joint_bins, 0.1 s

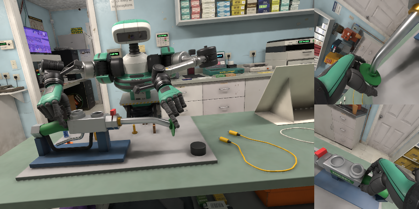R joints 106 52 -89 89 79 -57 46, 656 -197 143, 0 26 -96, 100 -1 0, 20, tips 15 21 125, 15 69 125, 7 45 63, -10 43 56, -22 41 51. L joints 108 39 -101 97 36 -71 66, 672 167 111, 28 31 -91, -96 4 -29, 65, tips 15 8 124, 15 -101 125, 6 -43 75, -10 -41 66, -22 -39 59. Torso joints 177. Base. Camera 1233 111 329, -97 0 -26, 2 100 -9

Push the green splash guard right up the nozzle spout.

128 128 128 128 128 128 128 13 128 128 128 128 128 128 128 128 128 128 128 128 128 128 128 128 128 128 128 128 128 128 173 128 128 128 128 128 128 128 128 128 128 128 128 128 128 128 128 128 128 128
